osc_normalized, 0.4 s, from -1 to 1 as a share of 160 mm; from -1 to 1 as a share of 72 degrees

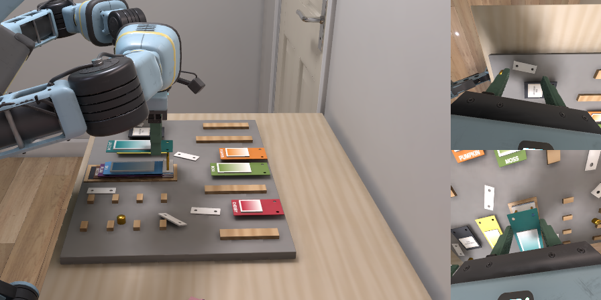R 472 60 891, -1 0 -100, -4 -100 0, 55. L 413 318 867, 1 0 -100, 96 -28 1, 65. Base. Camera 473 -1041 1410, 12 89 -44, 99 -12 3

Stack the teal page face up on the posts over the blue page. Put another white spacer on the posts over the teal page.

[0.000, 0.000, 0.000, 0.000, 0.000, 0.000, 0.18, -0.010, 0.021, -0.034, -0.001, 0.000, 0.006, -0.18, 0.000, 0.000, 0.000]
